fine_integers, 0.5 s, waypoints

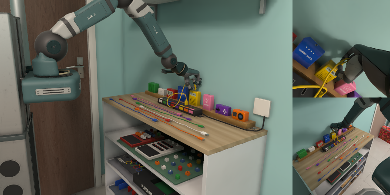R 742 127 108, 36 0 -93, 90 24 35, 2, tips 17 34 106, 18 57 108, 7 45 63. Base. Camera 89 -1000 376, 31 92 -24, 95 -32 1
74236,12746,10824,17431,22262,3249,176,1722,3437,10639,1833,5727,10830,657,4499,6268,0,0,0

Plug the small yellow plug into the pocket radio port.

74321,12776,10634,17437,22308,3229,0,1816,4051,10346,1929,5126,10535,660,4500,6266,-2,0,4
